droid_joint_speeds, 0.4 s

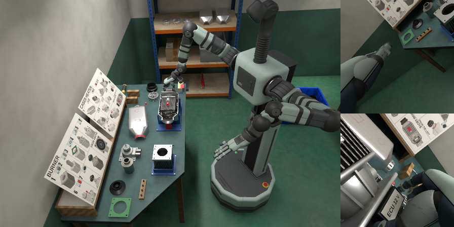R joints 135 28 -37 121 -19 28 -15, 392 -472 957, 1 0 -100, 86 -50 1, 37, tips 13 5 105, 13 71 106, 5 38 53, -9 37 47. L joints 152 74 49 118 68 -6 -60, 453 328 1154, -1 0 -100, -97 26 1, 25, tips 46 -87 63, 22 -121 81, 4 -129 85, -15 -122 82. Torso joints 822. Base. Camera 959 849 2060, -29 -67 -68, -89 45 -7

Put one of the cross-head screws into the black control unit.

[0.00, 0.00, 0.00, 0.00, 0.00, 0.00, 0.00, 0.42, 0.000, -0.014, 0.000, 0.000, 0.019, 0.000, 0.000, -0.003, 0.015, 0.000, -0.003, 0.010, 0.00, 0.00, 0.00, 0.00, 0.00, 0.00, 0.00, 0.69, 0.000, 0.000, 0.000, 0.000, 0.000, 0.000, 0.000, 0.000, 0.000, 0.000, 0.000, 0.000, 0.000, 0.000, 0.000, 0.000]
